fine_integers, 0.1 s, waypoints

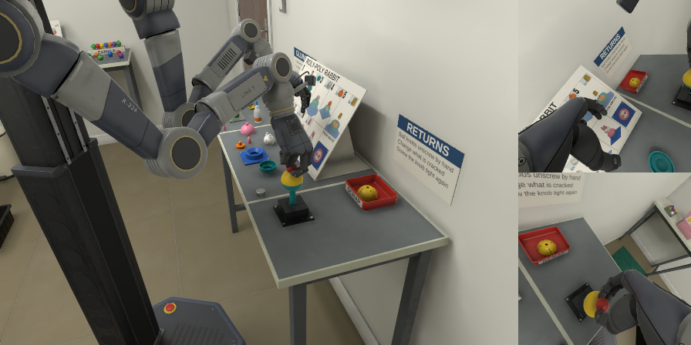R 418 137 154, -23 21 -95, 70 -64 -31, 19, tips 15 30 124, 23 63 125, 6 65 125, -10 42 56, -22 42 51. L 376 376 209, 0 0 -100, -100 -4 0, 74, tips 15 -2 124, 24 -91 125, 7 -91 125, -10 -40 66, -21 -39 59. Base. Camera 525 -624 613, -21 82 -53, 98 20 -7
41819,13704,15393,-26049,-11465,1791,1928,1528,2956,12396,2337,6314,12494,621,6455,12483,-1025,4152,5648,-2180,4206,5108,37590,37598,20851,22700,-21704,6,7397,1465,-236,12437,2373,-9138,12535,655,-9127,12518,-982,-3994,6591,-2095,-3879,5944,0,0,0

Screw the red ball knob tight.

41860,13767,15371,-27331,-7560,1178,459,1667,4588,11909,2259,5587,12313,591,5630,12195,-1042,4275,5565,-2117,4122,5120,37628,37602,20837,22640,-21799,-33,7410,1484,-175,12432,2370,-9156,12533,652,-9145,12519,-986,-3978,6501,-2102,-3888,5895,-28,-14,1
